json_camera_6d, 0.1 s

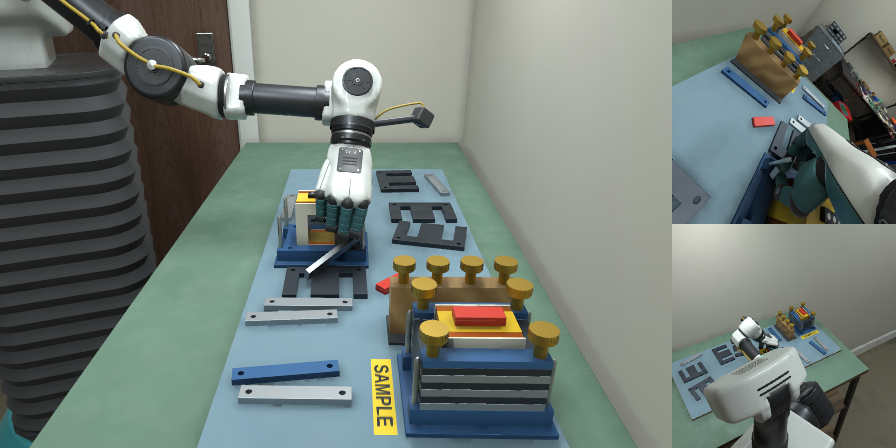R 23 24 795, -7 87 48, -8 48 -87, 0, tips 14 32 113, 22 43 99, 7 43 73, -10 41 64, -21 39 59. Base. Camera 398, -1 -91 -41
{"arm": {"position": [0.023, 0.024, 0.795], "rotation": [0.995, 0.097, -0.035, -0.077, 0.478, -0.875], "gripper": 0.000, "thumb": [0.014, 0.032, 0.113], "index": [0.022, 0.043, 0.099], "middle": [0.007, 0.043, 0.073], "ring": [-0.010, 0.041, 0.064], "little": [-0.021, 0.039, 0.059]}, "base": [0.000, 0.000, 0.000]}

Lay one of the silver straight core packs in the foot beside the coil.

{"arm": {"position": [0.024, 0.026, 0.795], "rotation": [0.995, 0.095, -0.036, -0.077, 0.479, -0.874], "gripper": 0.000, "thumb": [0.018, 0.043, 0.106], "index": [0.020, 0.052, 0.108], "middle": [0.007, 0.043, 0.073], "ring": [-0.010, 0.040, 0.066], "little": [-0.021, 0.039, 0.059]}, "base": [0.000, 0.000, 0.000]}
